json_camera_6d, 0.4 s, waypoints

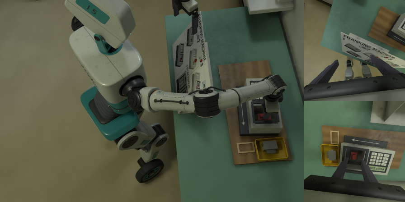R 499 41 1523, 15 39 91, 2 -92 40, 49. L 155 -364 1600, 11 44 89, 56 71 -42, 128. Base. Camera 2385, -11 -45 -89
{"right": {"position": [0.499, 0.041, 1.523], "rotation": [-0.989, 0.042, 0.143, 0.018, -0.918, 0.395], "gripper": 0.049}, "left": {"position": [0.155, -0.364, 1.600], "rotation": [0.820, -0.546, 0.172, 0.562, 0.710, -0.425], "gripper": 0.128}, "base": [0.000, 0.000, 0.000]}

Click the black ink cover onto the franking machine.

{"right": {"position": [0.510, 0.039, 1.526], "rotation": [-0.986, 0.048, 0.158, 0.017, -0.921, 0.389], "gripper": 0.036}, "left": {"position": [0.154, -0.364, 1.600], "rotation": [0.820, -0.546, 0.173, 0.562, 0.709, -0.425], "gripper": 0.128}, "base": [0.000, 0.000, 0.000]}
